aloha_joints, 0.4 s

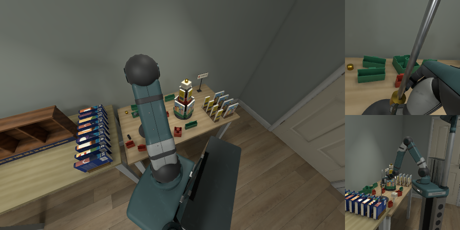R joints 44 28 139 -30 40, 415 -293 175, 42 13 -90, 27 -96 -1, 11, tips 15 29 124, 16 64 125, 6 45 62. Torso joints 646. Base. Head -62 50. Camera -24 105 873, 29 -57 -77, -89 -46 0
[0.762, 0.482, 2.424, -0.531, 0.690, 0.11, 0.015, 0.029, 0.124, 0.016, 0.064, 0.125, 0.006, 0.045, 0.062, 0.646, 0.000, 0.000, 0.000, -1.091, 0.878]

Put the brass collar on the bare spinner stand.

[0.764, 0.808, 2.338, -0.772, 0.689, 0.00, 0.016, 0.043, 0.120, 0.017, 0.051, 0.120, 0.006, 0.045, 0.062, 0.646, 0.000, 0.000, 0.000, -1.089, 0.879]
